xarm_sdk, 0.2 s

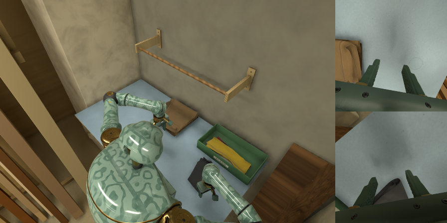R 344 -141 86, 0 0 -100, -97 24 0, 62. L 371 301 171, 0 1 -100, -100 0 0, 49. Base. Camera -81 -388 1158, 43 57 -70, 79 -62 -2
right.set_servo_cartesian([344.0, -141.3, 85.9, -179.9, -0.1, -103.8])
right.set_gripper_position(480)
left.set_servo_cartesian([370.5, 301.1, 170.8, -179.8, 0.4, -90.1])
left.set_gripper_position(382)
base.move(0.0, 0.0, 0.0)

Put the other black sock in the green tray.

right.set_servo_cartesian([344.3, -141.1, 86.0, -179.9, -0.1, -103.8])
left.set_servo_cartesian([370.7, 301.1, 170.7, -179.8, 0.5, -90.1])
base.move(-0.5, 2.6, 2.1)
